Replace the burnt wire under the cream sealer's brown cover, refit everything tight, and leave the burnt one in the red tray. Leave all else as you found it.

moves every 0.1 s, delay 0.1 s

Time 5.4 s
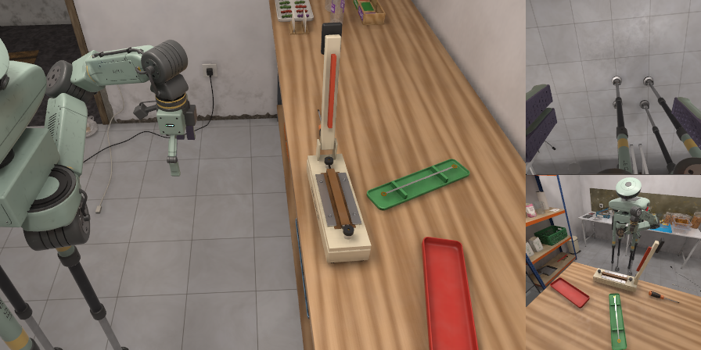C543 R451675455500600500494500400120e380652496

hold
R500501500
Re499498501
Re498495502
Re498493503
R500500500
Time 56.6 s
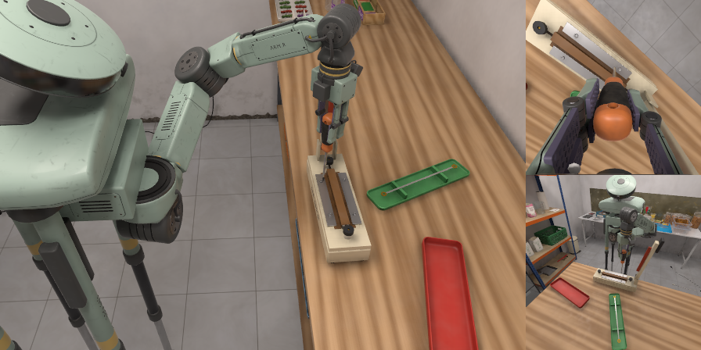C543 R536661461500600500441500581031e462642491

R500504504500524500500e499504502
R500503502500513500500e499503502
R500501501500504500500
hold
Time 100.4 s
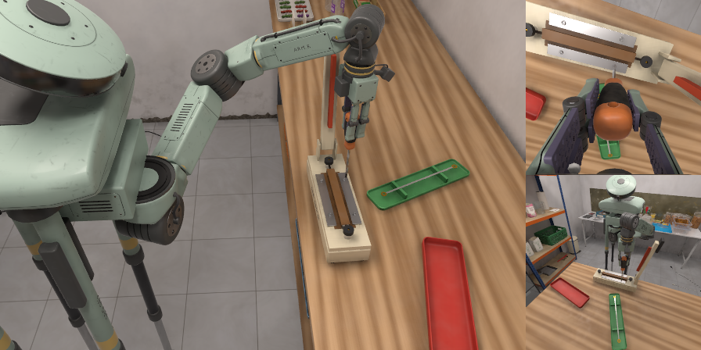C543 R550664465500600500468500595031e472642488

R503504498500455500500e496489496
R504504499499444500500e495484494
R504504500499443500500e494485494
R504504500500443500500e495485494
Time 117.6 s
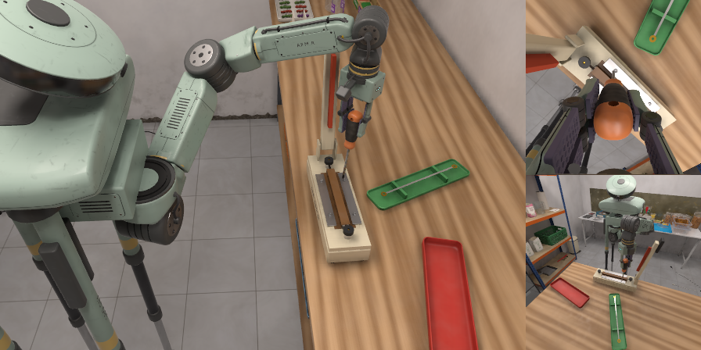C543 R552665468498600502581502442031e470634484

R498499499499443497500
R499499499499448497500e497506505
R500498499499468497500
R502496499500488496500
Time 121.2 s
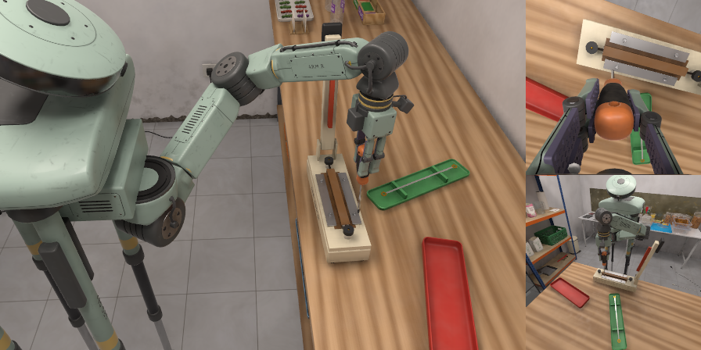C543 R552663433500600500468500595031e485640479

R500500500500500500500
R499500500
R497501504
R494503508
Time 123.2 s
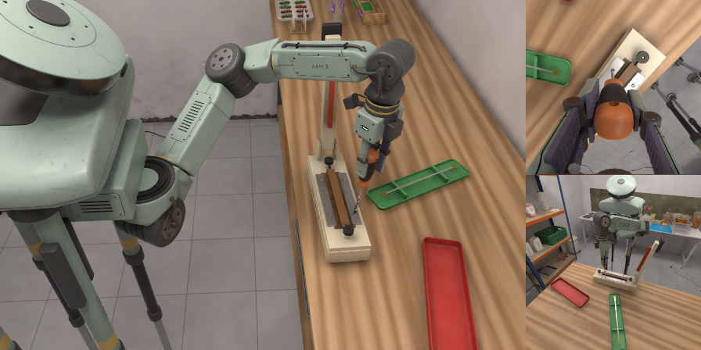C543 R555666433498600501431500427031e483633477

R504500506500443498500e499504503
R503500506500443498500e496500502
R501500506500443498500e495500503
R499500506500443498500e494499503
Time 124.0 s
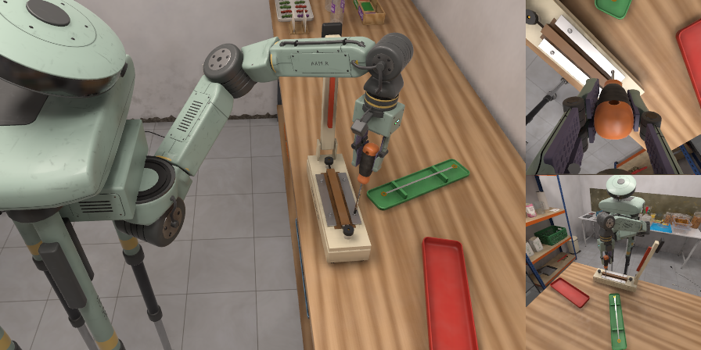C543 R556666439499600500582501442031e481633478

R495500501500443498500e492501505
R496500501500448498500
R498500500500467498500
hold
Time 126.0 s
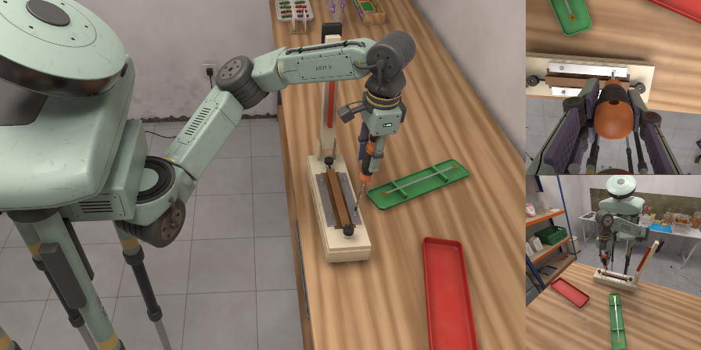C543 R557664436500600500503500400031e487641479

R498500494500556500500e501500500
R496500495500557500500e498497500
R495500496500557500500e499501501
R494499497501556500500e497499501
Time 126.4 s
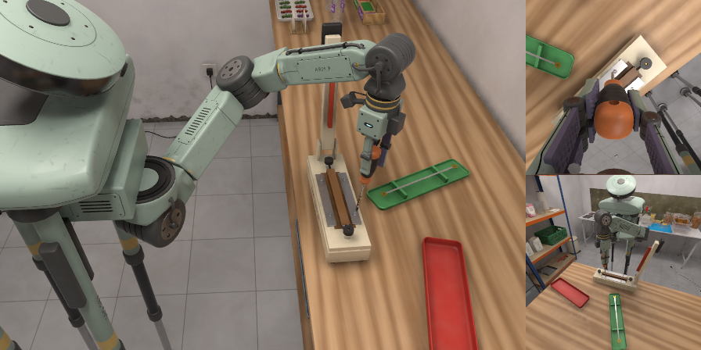C543 R556664434501600500427500431031e487641479

R494500498501556501500e499502502
R493500500500556501500e496499503
R494500501500557501500e494500504
R494499503500557500500e494499503
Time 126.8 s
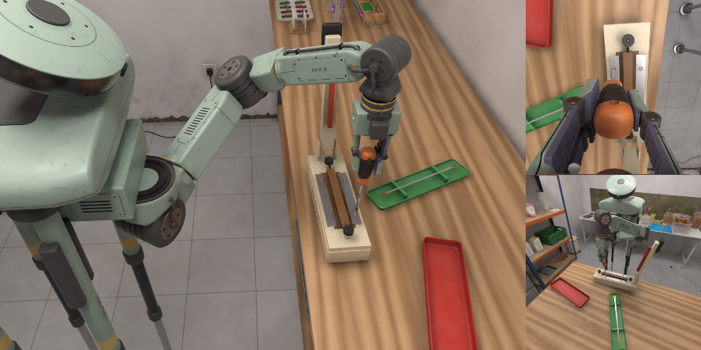C543 R553664433500600500400500509031e486641479

R495499503500556500500e493499503
R495500505500557500500e495501504
R496501505500554500500e493498503
R498504504500533500500e494497502
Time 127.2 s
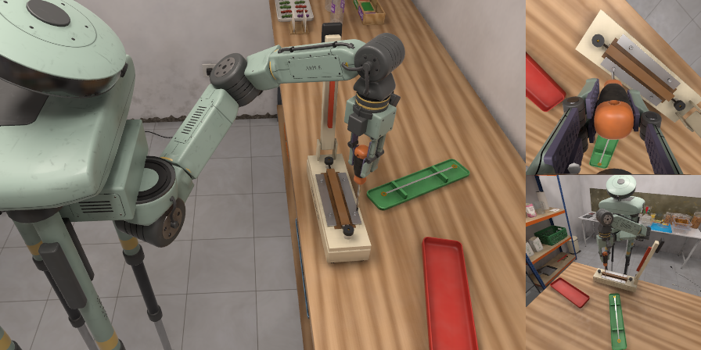C543 R551664435500600500442500581031e484641481

R500507501500507500500e497499501
R502506497500478500500e496493499
R503504495500455500500e497489496
R505504495500445500500e497488495
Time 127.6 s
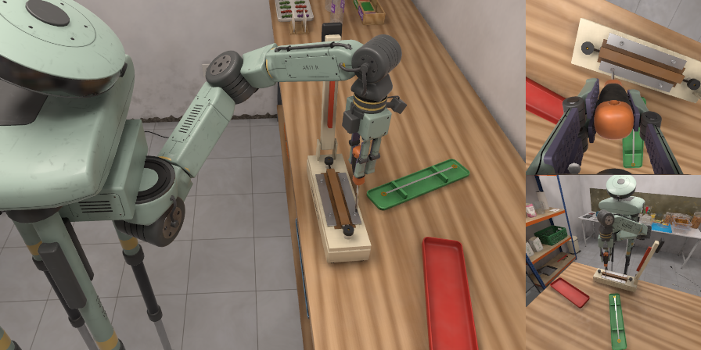C543 R551665435501600500454500589031e481639481

R506504496499442500500e495485493
R506504498499443500500e498492495
R507504499500442500500e501497497
R507504500500442500500e505501498
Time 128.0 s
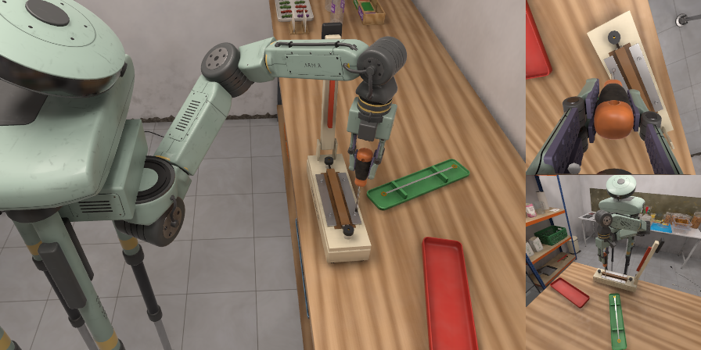C543 R553665433500600500404500527031e480633478

R507504501500443500500e503501499
R507504503500442500500e503502499
R506504504500442500500e503504500
R505504505500442500500e500502501
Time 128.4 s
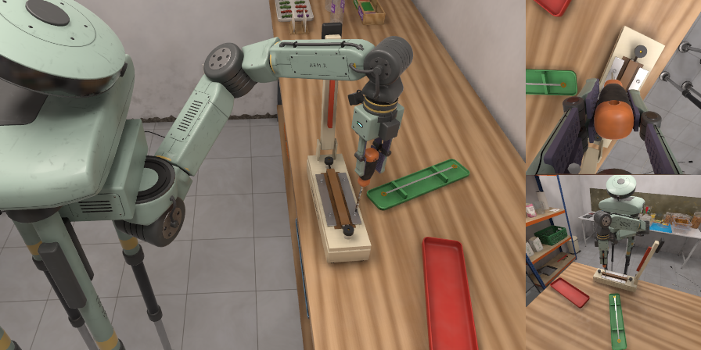C543 R555665434500600500417500445031e482633477

R504504506500443500500e501504502
R502504507500443500500e498500502
R501504507500441500500e498502503
R499504507500442500500e496501503
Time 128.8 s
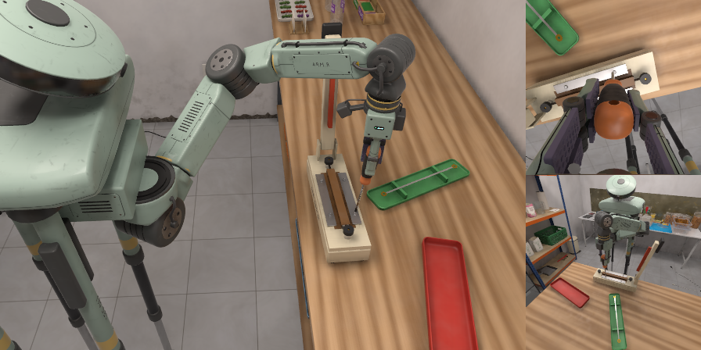C543 R557665436500600500487500401031e482633477

R499504506500443500500e497503503
R497504506500442500500e495499502
R496504505500442500500e495500504
R495504504500441500500e494500504
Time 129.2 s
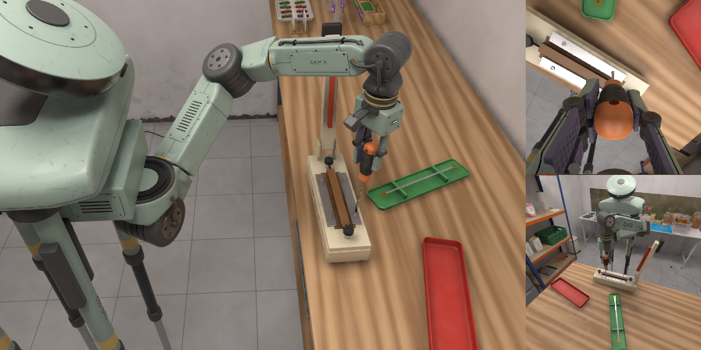C543 R556665439501600500566500425031e480633478

R495504503500442501500e496502504
R495504501500444501500e495501503
R494503500500447500500e497504504
R496500500500466500500e500505503
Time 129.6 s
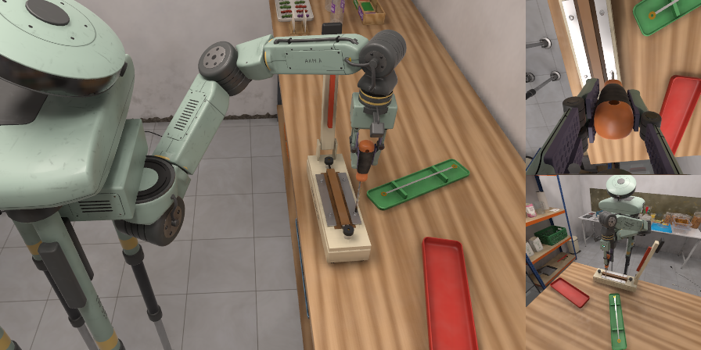C543 R554665440501600500600499502031e478633479

R500496500500492501500
R503495500500521501500
R505497500500544500500e510509500
R506499499500555500500e511510500
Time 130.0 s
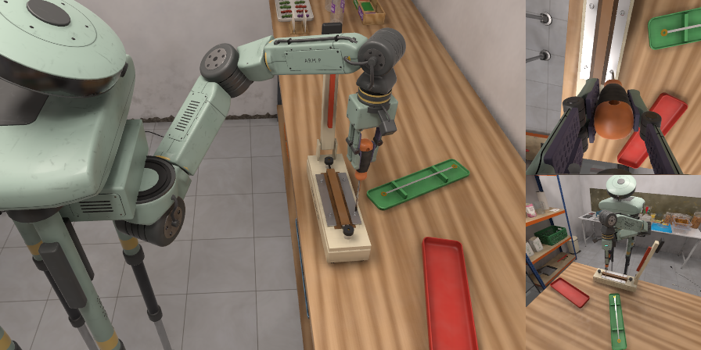C543 R553664440500600501599500517031e480635480

R506499498500556500500e514512499
R506500497500557500500e515516500
R505501496500557500500e509506498
R504500495501556500500e506502497
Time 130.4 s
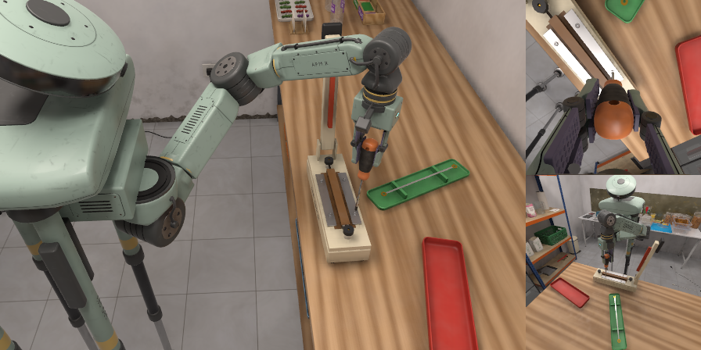C543 R556663439500600500578500438031e485641480

R502499494501557500500e506502497
R501500493500558500500e503500498
R500500494500555500500e501498498
R498500494500556500500e501498498
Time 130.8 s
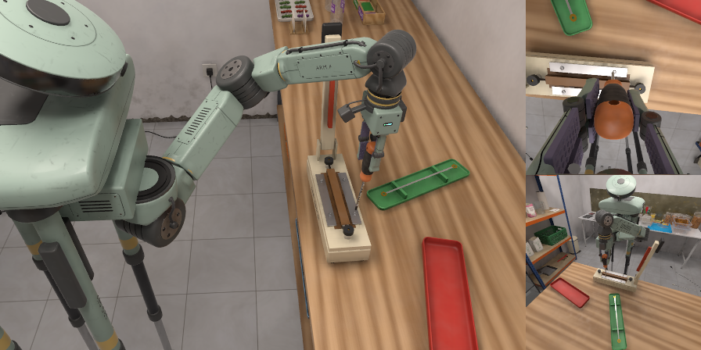C543 R557664436500600501504500400031e487641479

R497500494500557500500e500499499
R496500495500557500500e499499500
R495499496500557500500e499499501
R494499497500557500500e498500502
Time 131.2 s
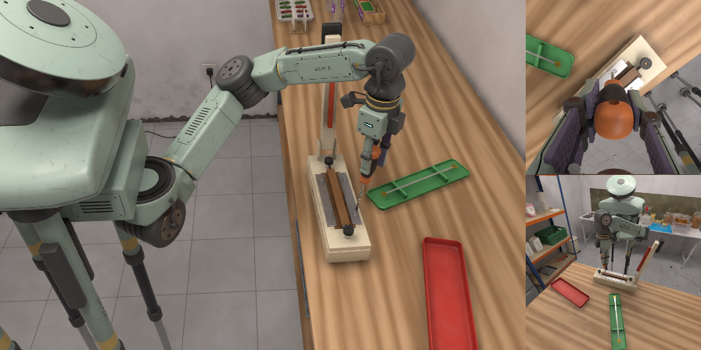C543 R556664434501600500428500431031e487641478

R494500498500556501500e497500502
R494500500501557501500e495497501
R494500501501556500500e495500503
R494500503500556500500e493499504
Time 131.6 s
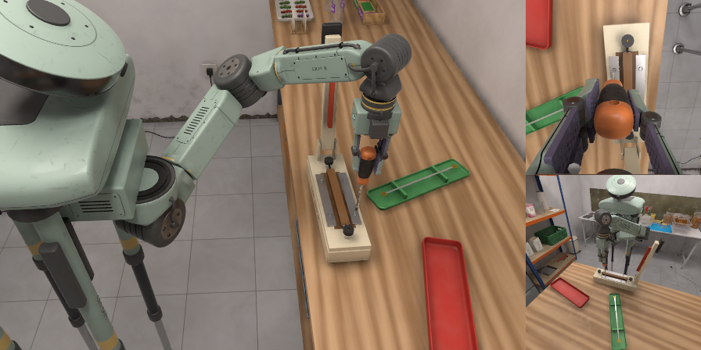C543 R553664433500600500401500510031e486641479

R495500504500556500500e494500504
R495499504500556500500e496501503
R496500505500553500500e496501503
R498500504500533500500e497499502
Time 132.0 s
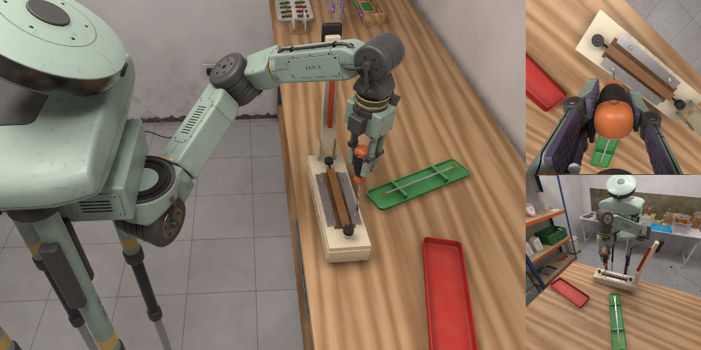C543 R551664435501600500442500582031e483641481

hold
hold
hold
R500504500500500500500
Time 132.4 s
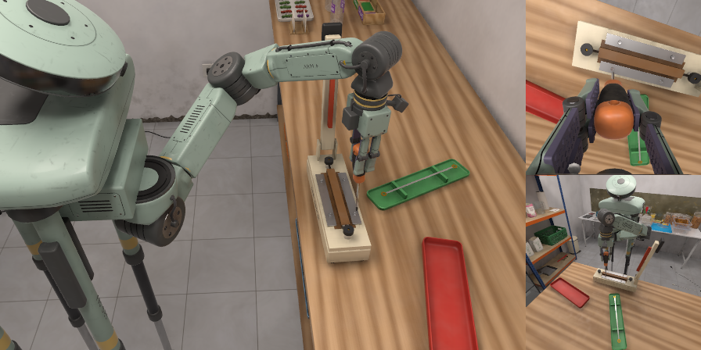C543 R551664436501600500468500595031e483641482

R500508499500497500500
R502507498500477500500e496493498
R503503496500455500500e493483494
R505504496500444500500e492481493
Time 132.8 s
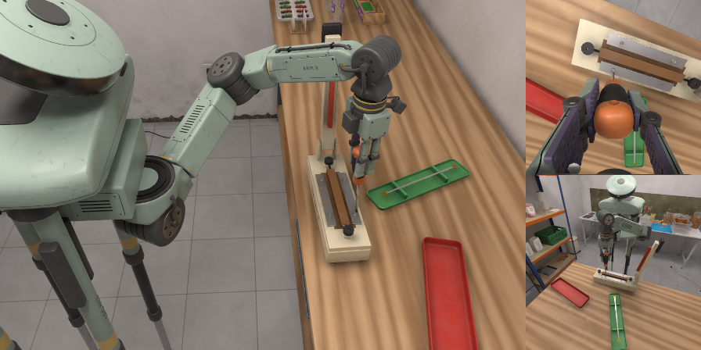C543 R551665435501600500456500590031e482640481

R506504496500443500500e495484493
R506503498500442500500e501493495
R507503499500442500500e505500497
R507503500500442500500e504499497
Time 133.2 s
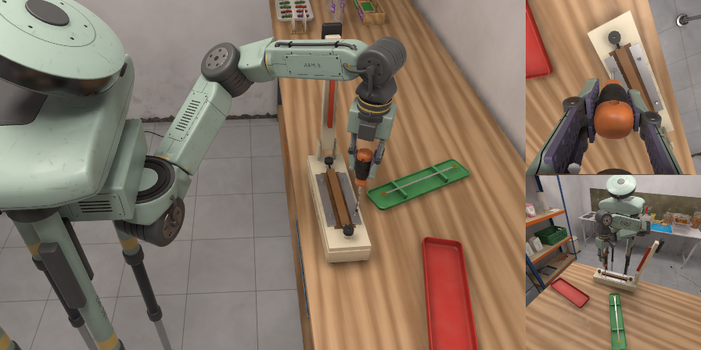C543 R553665433501600500404500527031e480634478

R507503501500442500500e504501498
R506503503500443500500e503501499
R506503504500443500500e503503500
R504503505500444500500e500499499
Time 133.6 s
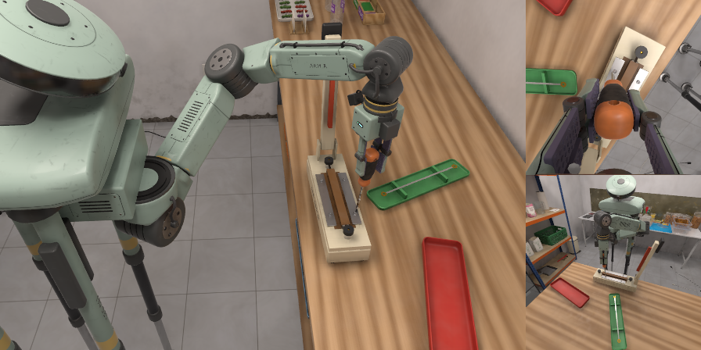C543 R556665434500600500417500444031e482633477

R503503506500443500500e499500500
R502503507500443500500e500502502
R501503507500443501500e499502502
R499503507500442501500e497500502
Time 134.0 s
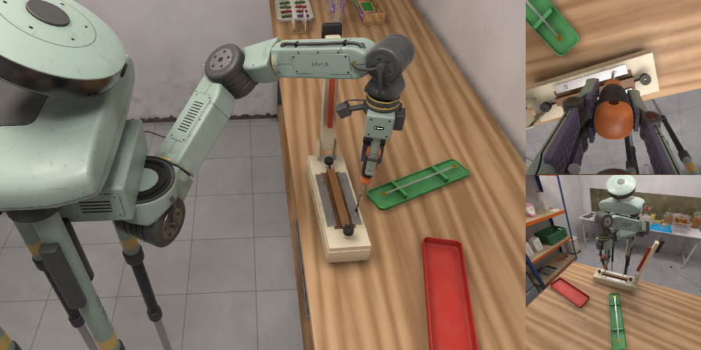C543 R557665436501600500498500400031e482634478

R498503506500443500500e495499502
R497503506500443501500e497502503
R496503505500442501500e495500503
R495503504500443501500e495501504
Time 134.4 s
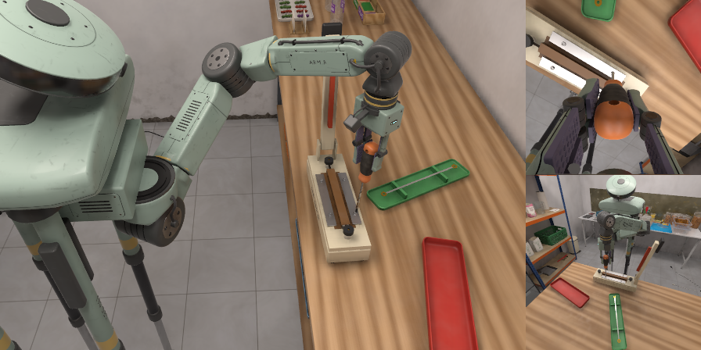C543 R556665439501600500567500426031e480633478

R494503503500443500500e493499503
R493503501500442501500e495501503
R494502500499446501500e494497501
R496499499499467501500
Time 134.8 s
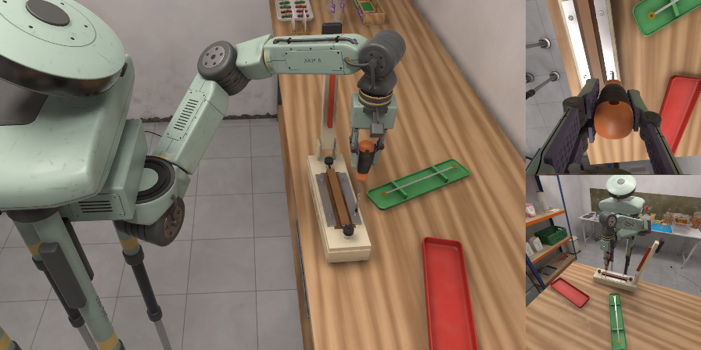C543 R554665440501600501600499503031e478633480

R499495499500491501500
R503494500500522500500
R505497500500545500500
R506500500500554500500e513513501
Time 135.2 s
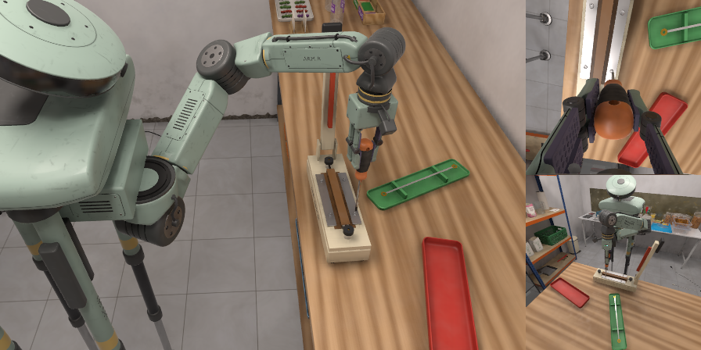C543 R553663440500600500599500516031e478633479

R507500498500556500500e511509499
R505499497501556500500e513511499
R505500496501555500500e514514499
R504500495500557500500e510508498
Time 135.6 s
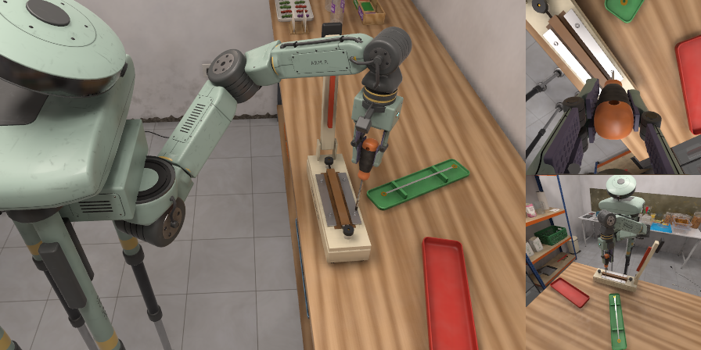C543 R556663439500600501571500430031e485640479

R502500494500557500500e505503498
R501499494500557500500e503500498
R500500494500557500500e502499498
R499500493500557500500e503502499
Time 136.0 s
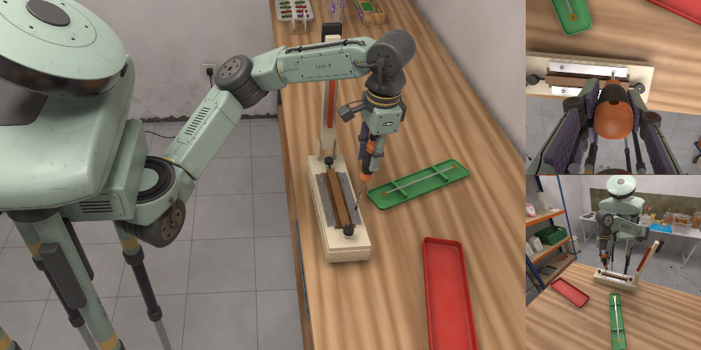C543 R557663437500600500505500400031e487641479

R497500494500556500500e500500500
R496500495500556500500e500501501
R495500496501557500500e497498501
R494500497501557500500e499501501
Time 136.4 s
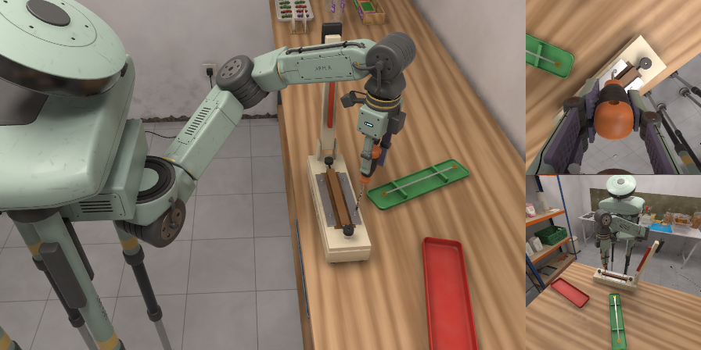C543 R556663434500600500428500431031e487641478

R493499499500556501500e496500502
R494500500500556501500e495498502
R494500501500557500500e495499503
R494500502500558500500e493498504
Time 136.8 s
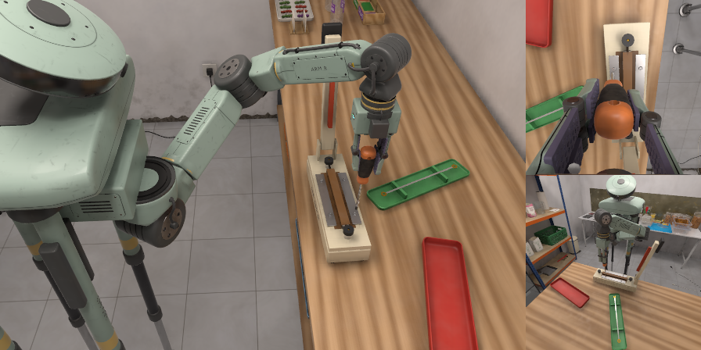C543 R553664433500600501402500519031e485641480

R494499504500557500500e495501504
R495499505500557500500e494499503
R497501505500553500500e497503503
R499505503500532500500e501507503
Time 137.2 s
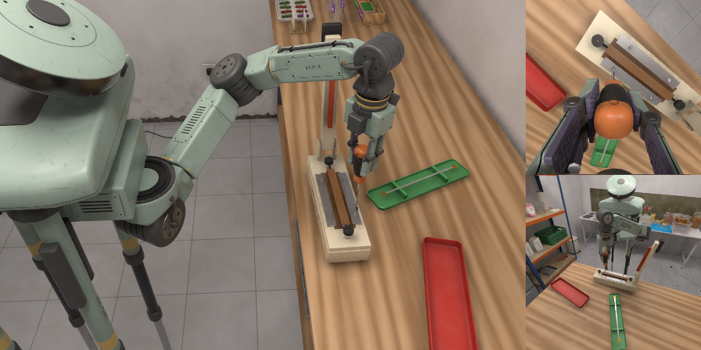C543 R551663435500600500443500582031e483641481

R500508501500509500500
R501506498500479500500
R502502495500455500500e494484495
R504500495500444500500e495481493
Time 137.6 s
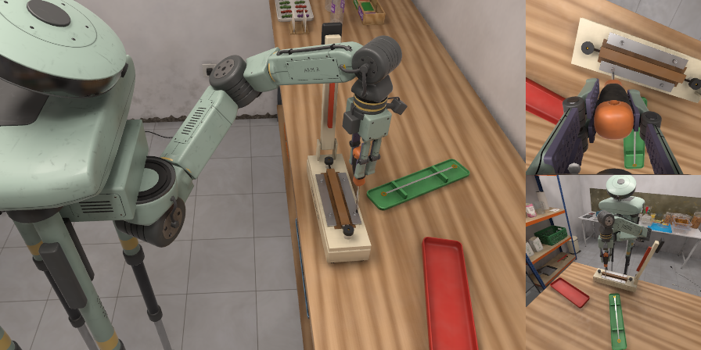C543 R551666435501600500455500589031e483643482

R505499496500443500500
R506499497500444500500
R506499498500443499500
R506499499500445498500e499493496
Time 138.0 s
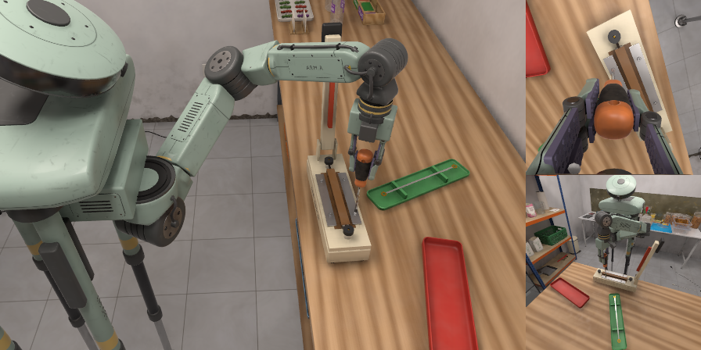C543 R553666434499600501403499525031e481635479

R507499500499445498500e503501499
R507499502499444498500e502500499
R507499503500443498500e501502501
R505499504500444498500e498498500
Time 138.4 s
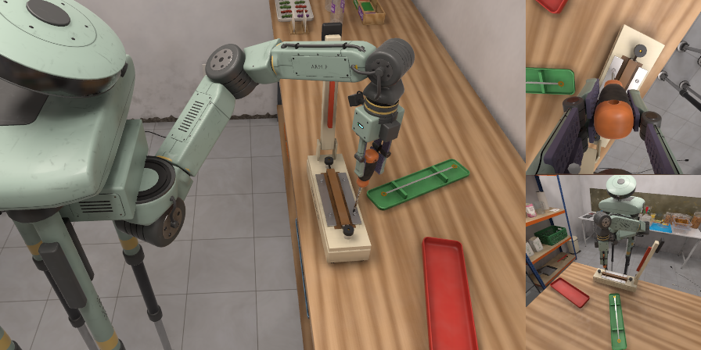C543 R556666434498600500424499435031e483634477

R505499506500444498500e498500501
R503499507500444498500e498502503
R502499507501443498500e497501503
R500499506501443498500e495499502
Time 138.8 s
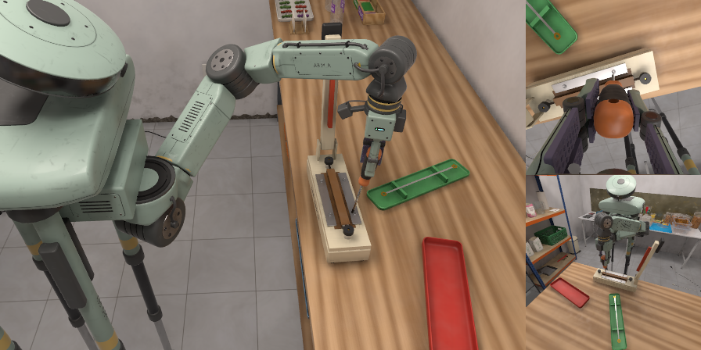C543 R557666436499600500488499401031e482634477

R498499506501443499500e494498502
R497499505500444499500e495501504
R496499505500444499500e494499503
R495499504500443499500e495502504
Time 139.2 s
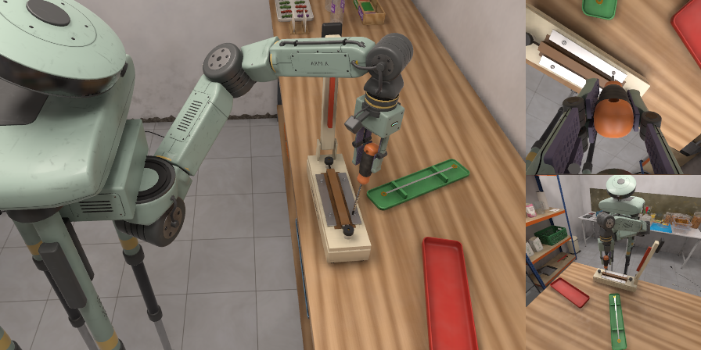C543 R556666439500600500575501434031e480633478

R495499502500443499500e494501504
R495500500500443499500e494500504
R495500500500448499500
R497500500500467498500
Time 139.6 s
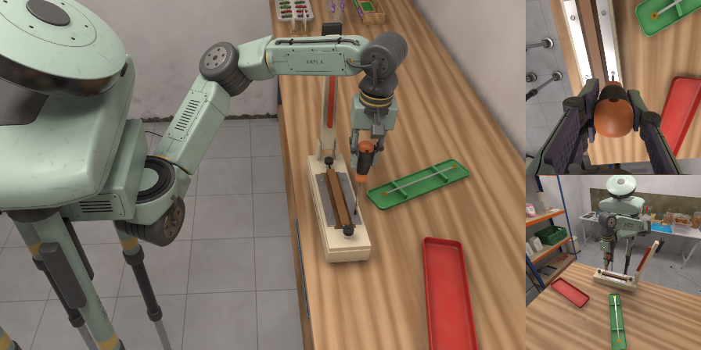C543 R553666440499600501599501512031e478632479

R499499500500488498500
hold
hold
R501496500
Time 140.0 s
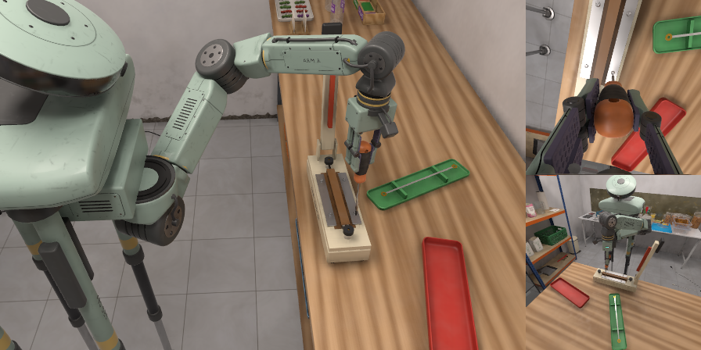C543 R553666440499600500595501532031e477632479

R501493500
R500491500
R500492500500502500500
R500495499500511500500
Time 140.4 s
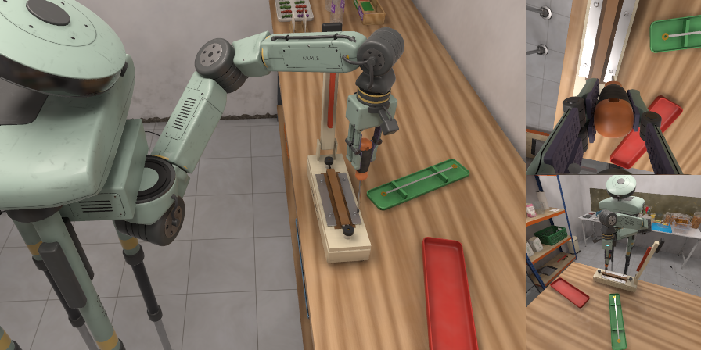C543 R553663440501600501595499532031e476631479

R499499498500522500500
R499500498500534500500e507511503
R499500498500543501500
R499500497500549501500e512516503
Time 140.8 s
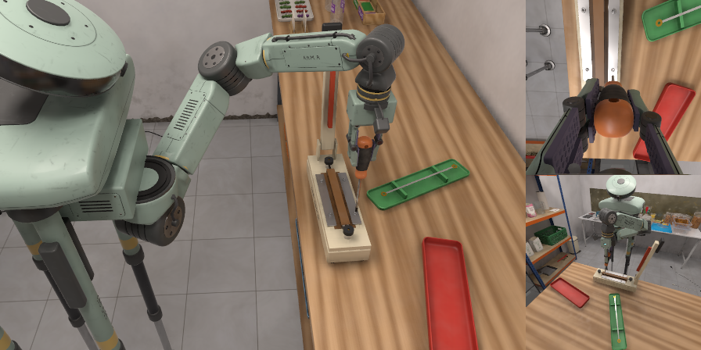C543 R553662439501600500600499501031e478634480

R500500496500552500500
R499500496501553500500e509512502
R499500497501553500500e503503500
R499500497500553500500e501500499
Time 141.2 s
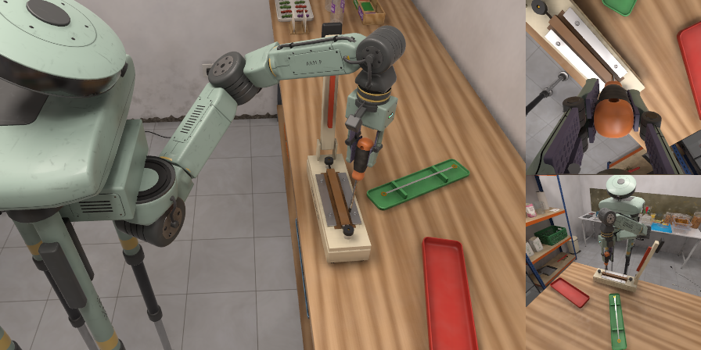C543 R552662438500600500572500431031e483640481

R499500497500553501500e500499499
R499500497500553500500e502500499
R499499496500554500500e500500500
R499499496500554500500e502501499
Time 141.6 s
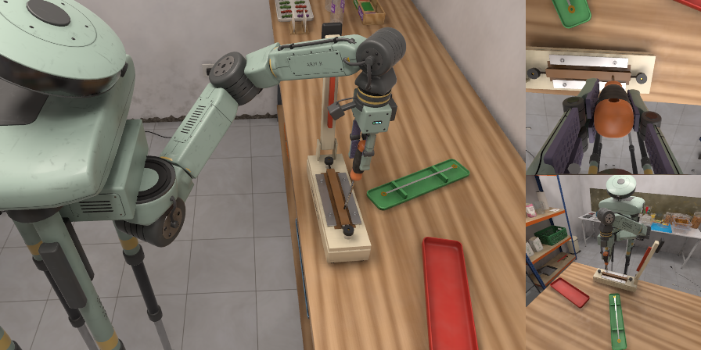C543 R552662436500600500501500400031e484640481

R499500497500552500500e501498499
R499500497500553500500e501500500
R499500497500553500500e501499499
R499500497501553500500e502501499
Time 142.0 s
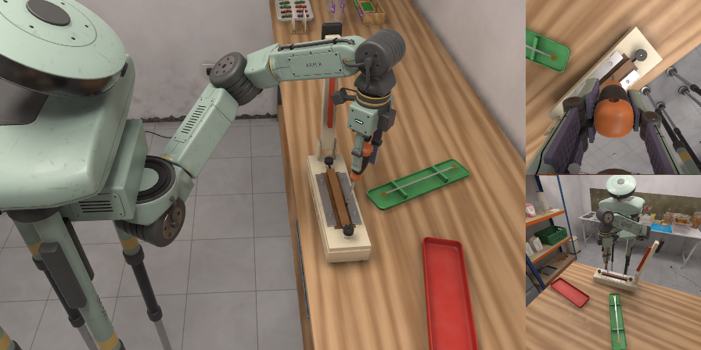C543 R551662435500600500428500430031e484640480

R499500497501553500500e501499499
R499500496500553500500e502501499
R499499497500553500500e501500499
R500499497500552500500e499496499
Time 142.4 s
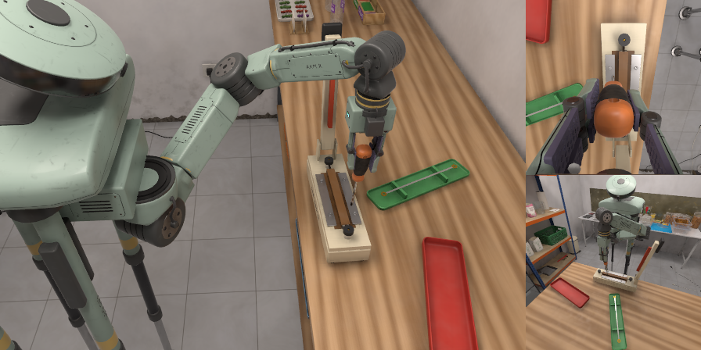C543 R551662433500600500401500514031e485641480

R499500497500552500500e500498499
R499500497500551500500e503503500
R499500497500546500500e501500499
R499499497500537500500
